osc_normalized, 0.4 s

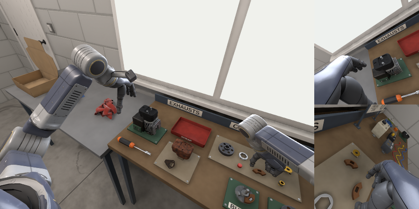R 560 -272 903, 0 0 -100, -6 -100 0, 40, tips 15 9 124, 15 84 125, 6 44 74, -10 40 66, -21 39 59. L 517 304 1126, 0 0 -100, -100 0 0, 96, tips 15 12 123, 21 -106 124, 4 -106 125, -13 -107 122, -28 -104 102. Base. Camera 116 30 1475, 75 27 -61, 34 -94 0

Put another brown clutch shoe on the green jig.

[0.005, -0.003, -0.038, 0.002, 0.010, -0.016, 0.17, 0.000, 0.000, 0.000, 0.000, 0.000, 0.000, 0.000, 0.000, 0.000, 0.000, 0.000, 0.000, 0.000, 0.000, 0.000, -0.003, 0.000, 0.001, 0.000, 0.000, 0.000, -1.00, 0.000, 0.000, 0.000, 0.000, 0.000, 0.000, 0.000, 0.000, 0.000, 0.000, 0.000, 0.000, 0.000, 0.000, 0.000, 0.000, 0.000, 0.000]
